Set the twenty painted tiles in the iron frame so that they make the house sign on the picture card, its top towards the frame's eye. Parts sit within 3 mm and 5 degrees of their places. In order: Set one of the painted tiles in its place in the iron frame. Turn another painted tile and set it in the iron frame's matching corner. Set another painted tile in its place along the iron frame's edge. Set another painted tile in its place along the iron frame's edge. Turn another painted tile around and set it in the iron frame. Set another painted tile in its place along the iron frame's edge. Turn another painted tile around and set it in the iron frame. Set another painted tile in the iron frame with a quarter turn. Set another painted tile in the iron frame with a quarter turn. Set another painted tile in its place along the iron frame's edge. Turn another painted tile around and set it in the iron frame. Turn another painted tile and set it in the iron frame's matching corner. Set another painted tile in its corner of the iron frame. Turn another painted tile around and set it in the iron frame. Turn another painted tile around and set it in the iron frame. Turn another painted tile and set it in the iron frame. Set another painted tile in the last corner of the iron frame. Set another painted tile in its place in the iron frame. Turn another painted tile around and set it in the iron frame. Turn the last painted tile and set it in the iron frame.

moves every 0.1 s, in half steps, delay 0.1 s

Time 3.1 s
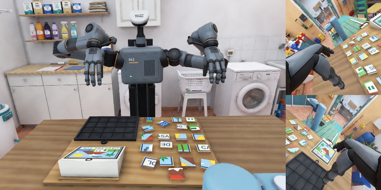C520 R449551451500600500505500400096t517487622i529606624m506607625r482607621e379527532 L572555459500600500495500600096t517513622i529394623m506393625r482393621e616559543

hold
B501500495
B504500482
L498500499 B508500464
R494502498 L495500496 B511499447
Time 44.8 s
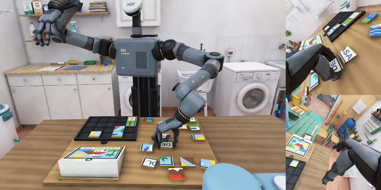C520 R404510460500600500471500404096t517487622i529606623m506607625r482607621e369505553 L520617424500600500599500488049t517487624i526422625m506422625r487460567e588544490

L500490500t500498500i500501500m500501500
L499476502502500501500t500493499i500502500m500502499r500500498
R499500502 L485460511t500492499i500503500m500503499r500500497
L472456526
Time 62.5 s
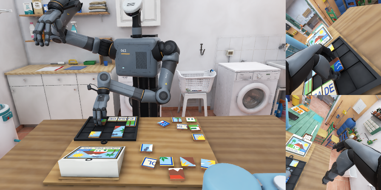C520 R404510460500600500471500404096t517487622i529606623m506607625r482607621e369505553 L440613472500600500504500600046t517486623i526423624m506423624r487458556e524597511

L500514500t500498500i500501500m500501500r500499500
R502498501 L500506500t500501500i500499500m500499500r500501500
Lt500501500i500499500m500499500r500501500
L503500500t500502500i500498500m500498500
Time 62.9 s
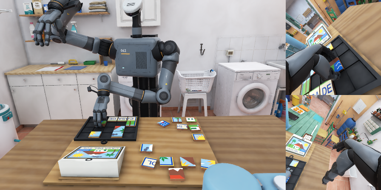C520 R404510460500600500471500404096t517487622i529606623m506607625r482607621e369505553 L440614472500600500504500600049t517487624i526422625m506422625r487458556e525597512

L501486498t500502500i500498500m500498500
L503474497t500504500i500496500m500496500
L513472488t500502500i500496500m500496500r500501504
L531480474r500501505
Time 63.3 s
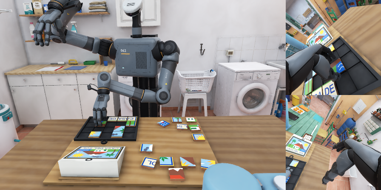C520 R404510460500600500471500404096t517487622i529606623m506607625r482607621e369505553 L441610470500600500504500600056t516490624i527418625m506418625r487459557e524597511

L554488457r500500507
L574490443500498500500r500501506e560498481
L595492434r500501505e581492475
L610492429e591494484
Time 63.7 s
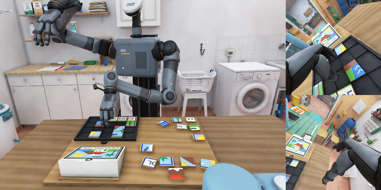C520 R404510460500600500471500404096t517487622i529606623m506607625r482607621e369505553 L456608459500600500503500600057t516490624i527417625m506417625r487460565e537596507

L616494434e591498500
L617494443500498500500e587496510
L618496454e588494518
L618496463
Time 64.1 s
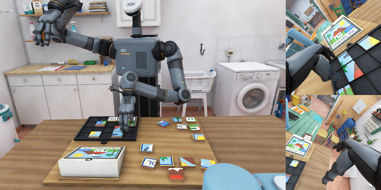C520 R404510460500600500471500404096t517487622i529606623m506607625r482607621e369505553 L482607447500600500503500600057t516490624i527417625m506417625r487460566e557595509

L617498473500498500500
L618498481
L619500492
L619502501500498500500
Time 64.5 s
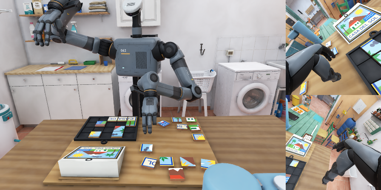C520 R404510460500600500471500404096t517487622i529606623m506607625r482607621e369505553 L511607442500600500502500600057t516490624i527417625m506417625r487460566e574593519

L620504512
L620504521
L621504532500498500500
R500500500 L620506539
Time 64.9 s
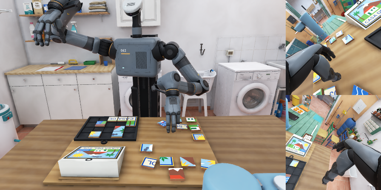C520 R404510460500600500471500404096t517487622i529606623m506607625r482607621e369505553 L534607447499600500501500600057t516490624i527417625m506417625r487460566e589589537

L611506544498498499500
L595508544
R499500502 L572510539
L553510531
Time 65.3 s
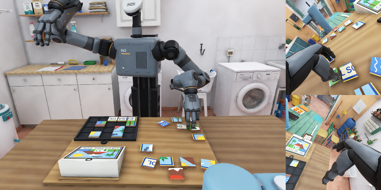C520 R404510460500600500471500404096t517487622i529606623m506607625r482607621e369505553 L554609456499600499501501600057t516490624i527417625m506417625r487460566e595583559

L534512519
L518514510e503490521
L507512504e503494508
L502508501
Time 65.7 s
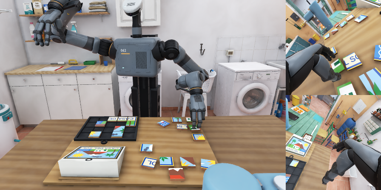C520 R404510460500600500471500404096t517487622i529606623m506607625r482607621e369505553 L559611459500600499501501600057t516490624i527417625m506417625r487460566e595580564

hold
hold
R501500498
hold
L501502498
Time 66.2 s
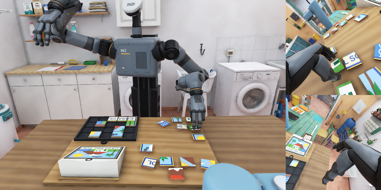C520 R404510460500600500471500404096t517487622i529606623m506607625r482607621e369505553 L559612459500600499500501600057t516490624i527417625m506417625r487460566e595581564

L501510496500498500500
L502518494t500498500i500502500m500501500
L501520496499498502500t501496500m500502500
L500518497t500498500i500502500
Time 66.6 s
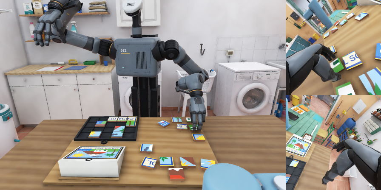C520 R404510460500600500471500404096t517487622i529606623m506607625r482607621e369505553 L559615458500600499499501600055t517489624i527418625m506417625r487460566e594582564

L500512500t500495500i500505500m500505500
Lm500505500
R500500500 Li500505500m500505500
L501502498t501500500i500501500m500501500
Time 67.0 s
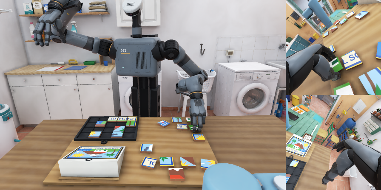C520 R404510460500600500471500404096t517487622i529606623m506607625r482607621e369505553 L559616458499600499499501600049t517487624i526422625m506422625r487460566e594582565

L501490498t500496500i500501500m500502500
L498474499t501491499i500503500m500503499r500500497
L485460492500508500500t500491499
L468456485501516498500t500491499i500505499m500505499r500500497
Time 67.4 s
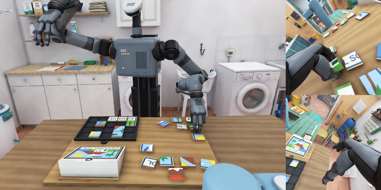C520 R405510460500600500471500404096t517487622i529606623m506607625r482607621e369505553 L559613457499600499500501600047t517486624i526423625m506423625r487460565e595581562

R499500502 L443466477503526500500r500500497
L422482471503538500500r500500497
R498500499 L402490469504548498500r500500497
L386490472506556500500
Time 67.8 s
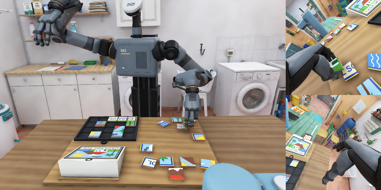C520 R404510460500600500471500404096t517487622i529606623m506607625r482607621e369505553 L545607452500600501523499597046t516485623i526423624m506423625r487460561e598580546

L381490481506560500500r500499497
L379492492504560498500
R500500500 L380496503503560500500
L379496513503560500500r500499499
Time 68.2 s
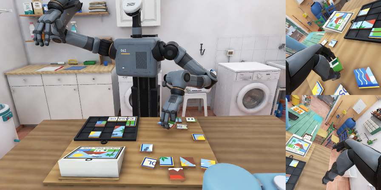C520 R404510460500600500471500404096t517487622i529606623m506607625r482607621e369505553 L520605449504600505562494578046t516485623i526423624m506423625r487459558e595578524

L378498523504560498500
L379500535503560497500
L378502547503560497500i500504500r500499499
L380504557503558497500
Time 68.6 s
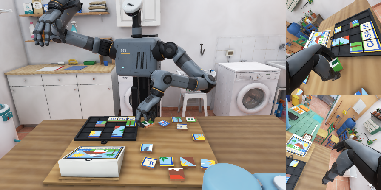C520 R404510460500600500471500404096t517487622i529606623m506607625r482607621e369505553 L494605455509600504590490543046t516485623i526423624m506423625r487458557e583579506

L391504561501554498500
L406506558501546498500
L427508550501536498500
L447510539501526498500
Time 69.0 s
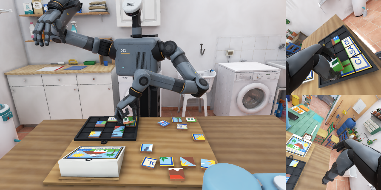C520 R404510460500600500471500404096t517487622i529606623m506607625r482607621e369505553 L472607467513599501599487506046t516485623i526423625m506423625r486458556e569580496

L469512526500516500500
L484512515499510502500
L495508506
L499504502
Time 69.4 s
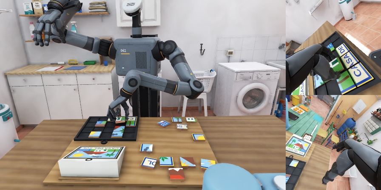C520 R404510460500600500471500404096t517487622i529606623m506607625r482607621e369505553 L466609472514599499599486495046t516485623i526423625m506423625r486458556e565581495

hold
hold
hold
L500506500503498500500
L498512499
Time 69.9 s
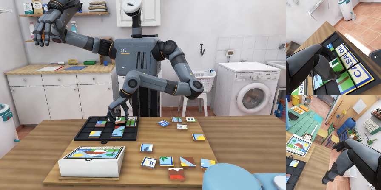C520 R404510460500600500471500404096t517487622i529606623m506607625r482607621e369505553 L466610472513599500599487495046t516485623i526423625m506423625r486458556e565581495

L498518499
L501518498500498500500t501494499i500503499m500503499
L501512498t500498500i500501500m500501500
L500506500t500501500i500499500m500499500
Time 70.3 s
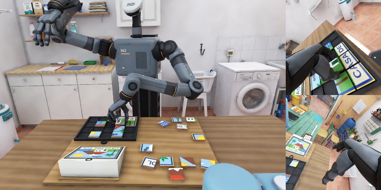C520 R404510460500600500471500404096t517487622i529606623m506607625r482607621e369505553 L466613472513599501599487496046t516486623i526423624m506423625r486458556e565582496

Lt500501500i500498500
L500498500t500502500i500498500m500498500
L500482500t500502500i500497500m500497500
L503468500t500504500i500495500m500495500r500501502
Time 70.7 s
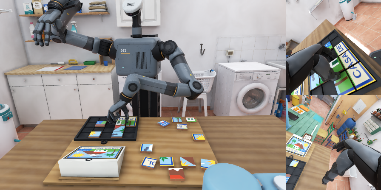C520 R404510460500600500471500404096t517487622i529606623m506607625r482607621e369505553 L466613472513599501599487496050t516488623i526421625m506421625r486458556e565582495

L514468499t500502500r500501505
L531476498500502503500r500501505
L555486495r500501506
L576490489500502503500r500501505e562490533
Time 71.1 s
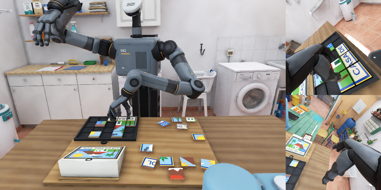C520 R404510460500600500471500404096t517487622i529606623m506607625r482607621e369505553 L470607471512599501599488496057t516490623i527417625m506417625r487459561e571580497

L597492487500504506500t501500500r500501504e577484546
L610494487500506506500e587476555
R502500501 L615496487500504506500r500500501e585468561
L617498485500504506500r500500501e576466565
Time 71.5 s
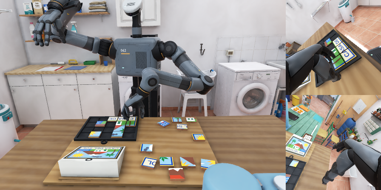C520 R404510460500600500471500404096t517487622i529606623m506607625r482607621e369505553 L492606469508600500599492492057t517490623i527416625m506417625r487460566e589575509

L617500485500504506500e567466567
R499500502 L617502485502506504500e555468564
L617504485502506504500e544472562
L614506486502504504500e534480559
